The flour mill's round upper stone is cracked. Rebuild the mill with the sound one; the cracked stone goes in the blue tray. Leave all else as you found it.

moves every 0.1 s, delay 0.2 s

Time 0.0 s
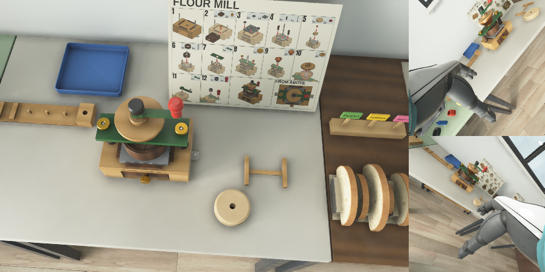C566 R471653199500600500529500596096t515488623i521606624m504606625e523638148 L374674253500600500471500404096t515512623i521394624m504394625e335682200

hold
R500497500e501494498 L500497500
R500489499e501483495 L500489500e498488499
R500480499e501473493 L500480499e497479498
R500475499e500470493 L499475499e497474498
R500476500e500471494 L500476500e497474498
R500480501e500474494 L500480501e497476497
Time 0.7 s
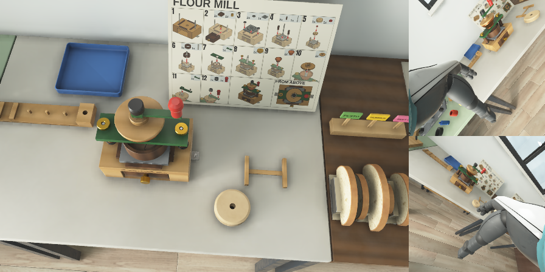C566 R471645199500600500529500596096t515488623i521606624m504606625e524629146 L374667253500600500471500404096t515512623i521394624m504394625e334674200

R500487501e500481494 L500487501e497483496
R500496500e501491496 L500496500e498493497
hold
hold
hold
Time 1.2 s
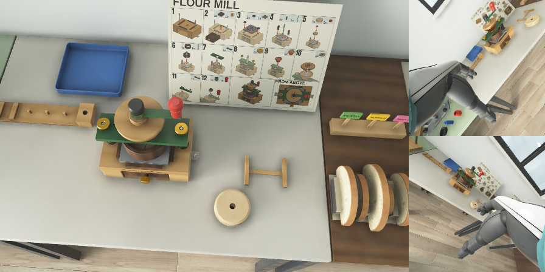C566 R471640199500600500529500596096t515488623i521606624m504606625e524621144 L374661253500600500471500404096t515512623i521394624m504394625e333667198

R500499500
hold
B503499501
B509496503
B517493505
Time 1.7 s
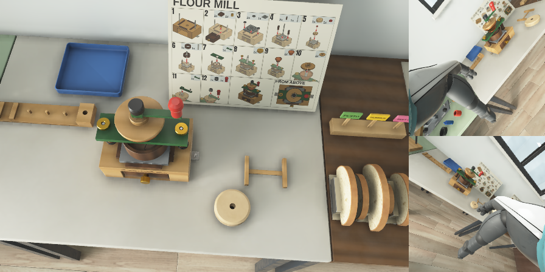C566 R471640200500600500529500596096t515488623i521606624m504606625e524621144 L374661253500600500471500404096t515512623i521394624m504394625e333667199

B525491506
B532488508
B539485510
B545483512
B550481514
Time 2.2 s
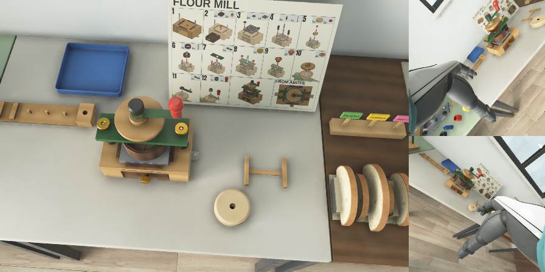C566 R479640214500600500526500597096t515488623i521606624m504606625e533621160 L380661265500600500474500403096t515512623i521394624m504394625e340667209

B554479515
B558478516
B561477517
B564476518
B565476518
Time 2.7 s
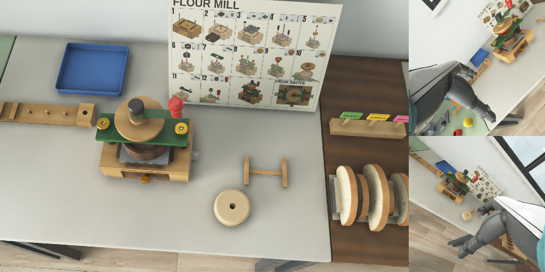C566 R492640245500600500520500598096t515488623i521606624m504606625e549621195 L391661290500600500480500402096t515512623i521394624m504394625e354667232

B565476517
B564476517
B563476517
B561477517
B557479516
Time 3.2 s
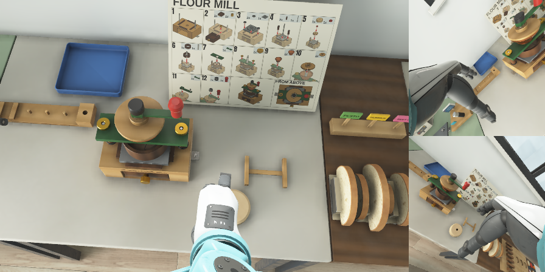C566 R506640282500600500514500599096t515488623i521606624m504606625e566621236 L401661320500600500486500401096t515512623i521394624m504394625e369667260

B552481514
B548482513
B542484512
B536486510
B529489508
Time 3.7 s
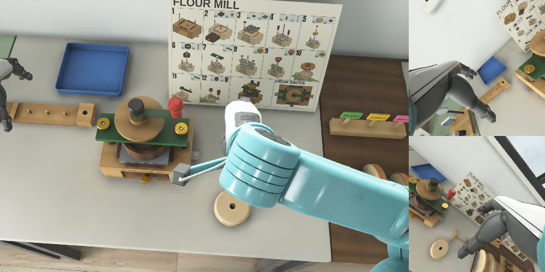C566 R514640312500600500508500600096t515488623i521606624m504606625e577621269 L408661345500600500492500400096t515512623i521394624m504394625e379667282

B522491506
B514494504
B507497502
hold
hold
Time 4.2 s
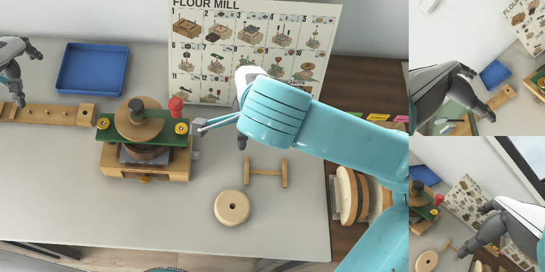C566 R517640324500600500506500600096t515488623i521606624m504606625e581621282 L411661354500600500494500400096t515512623i521394624m504394625e383667291

hold
hold
R499503502501499504500 L504500500500504500500e494497500
R496505504502498508500 L508499498500509500500e488494500
R494509507503497513500 L513498497500516500500e483490501
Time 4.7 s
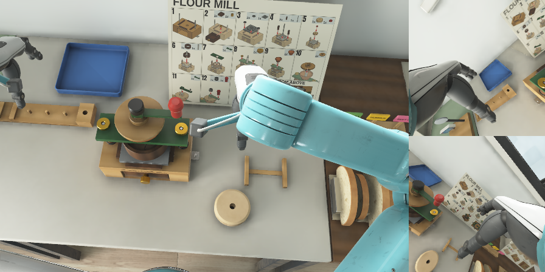C566 R517640324498600500506500600096t515488623i521606624m504606625e581621281 L411661354500600500492500400096t515512623i521394624m504394625e382667291

R492513510504496519500 L518498496500523500500e480487501
R489519513505495525500 L523498495500529500500e478483502
R487522514506494529500 L527498493500533499500e485483504
R486523516507494532500 L528498493499535499500e497488507
R485524517507494533500 L529497494500535499500
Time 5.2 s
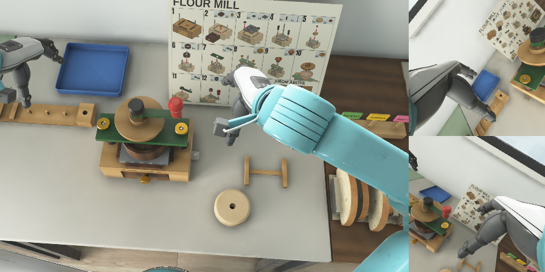C566 R510648329462593505499494600096t515488623i521606624m504606625e589632269 L421660351499600500451500413096t515512623i521394624m504394625e373660292

R485525517507494532500 L530498494500535499500
R486525516507494531500 L529498494500535499500
R487522514506494528500 L528498493500535500500
R489519512505495524500 L528497493500535500500
R492514509504497517500 L529497494500535500500e521484516
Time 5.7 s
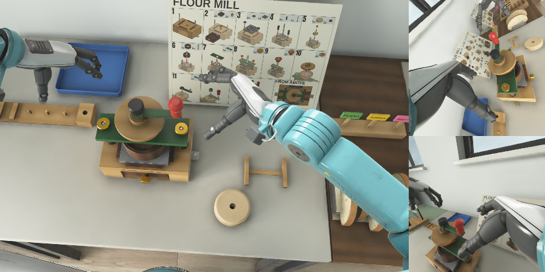C566 R501659337419558505493482598096t515488623i521606624m504606625e591646258 L436659348500600500409500459096t515512623i521394624m504394625e379655298

R495509507503499511500 L529498494500535500500e521480516
R497505504501500506500 L528498493500535500500e521477516
L528498493500535500500e523474516
R500500500 L529498493500535500500e525470515
L528497494500534500500e527467514
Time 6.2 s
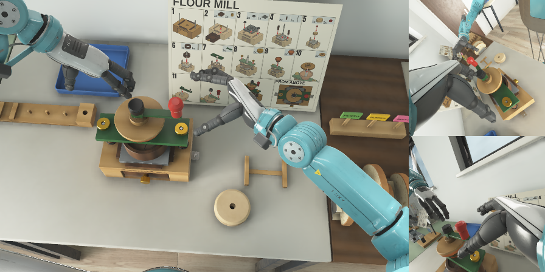C566 R498662340409542505495477597096t515488623i521606624m504606625e588652258 L451658345499600500403499522096t515512623i521394624m504394625e390645307

L525497495500531499500e527468511
L521498495500526499500e527472508
L515499496500519500500e520477504
L510499498500512500500e515483503
L505499500500506500500
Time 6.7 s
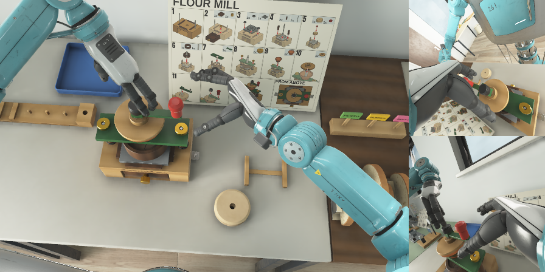C566 R498662340409542505495477597096t515488623i521606624m504606625e588651258 L463657342500600500426500567096t515512623i521394624m504394625e404629312

L502500500
hold
hold
hold
hold
Li501500500
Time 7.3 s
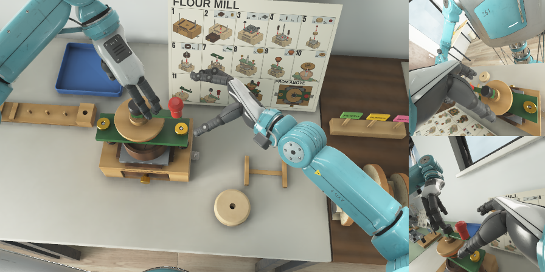C566 R498662340409542505495477597096t515488623i521606624m504606625e588651258 L465657342500600500430500571096t515512623i523395624m505394625e406627312

Li502500500m501500500
Lm502500500
Li502500500
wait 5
Ri501500500
Ri502500500m501500500
Rm502500500
Ri502500500
hold
hold
hold
hold
Rt500505501i500492501m500494500 Lt500495501i500508501m500506500
Rt500510501i500486501m500489500 L500499500t500490501i500514501m500511500
Rt500511501i500486501m500488500 Lt500489501i500514501m500512500e497495500
Rt500513500i500489500m500488500 Lt500487500i500511500m500512500
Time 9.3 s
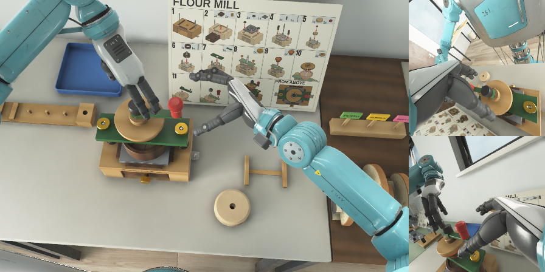C566 R498662340409542505495477597091t515493624i524597626m506601625e588651258 L465657342500600500430500571091t515507624i524403626m506399625e406627312

Rt500512500i500489500m500488500 Lt500488500i500511500m500512500
Rt500512500i500496500m500488500 Lt500488500i500511500m500512500
Rt500506500i500496500m500495500 Lt500489500i500504500m500511500
Rt500504500i500497500m501496500 Lt500496500i500504500m500505500
Rt500503500 Lt500497500m500504500
